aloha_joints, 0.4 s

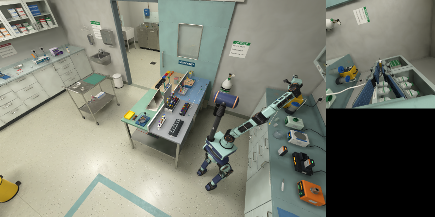R joints 66 21 77 55 26 40 48, 658 0 1701, 89 46 0, 0 1 100, 10. Torso joints 400. Base. Camera -1002 -442 2427, 34 64 -69, 88 -48 -2
[1.153, 0.362, 1.345, 0.956, 0.450, 0.692, 0.842, 0.07, 0.400, 0.000, 0.000, 0.000]

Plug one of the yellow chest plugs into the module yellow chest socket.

[1.160, 0.360, 1.350, 0.958, 0.454, 0.692, 0.840, 0.00, 0.400, 0.032, 0.011, 0.032]
